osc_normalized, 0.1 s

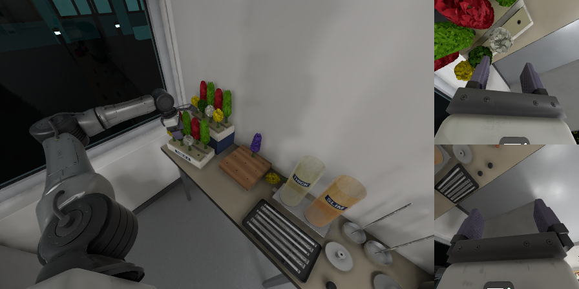R 549 -204 401, 0 0 -100, 0 -100 0, 94. L 263 668 213, 20 -6 -98, -32 -95 -1, 59. Base. Head 66 45. Camera 193 74 697, 29 64 -71, 91 -41 0

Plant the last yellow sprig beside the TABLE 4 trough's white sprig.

[0.000, 0.000, 0.000, 0.000, 0.000, 0.000, -1.00, 0.084, -0.117, -0.010, 0.002, 0.000, -0.008, -0.26, 0.000, 0.000, 0.000, 0.000, 0.000]
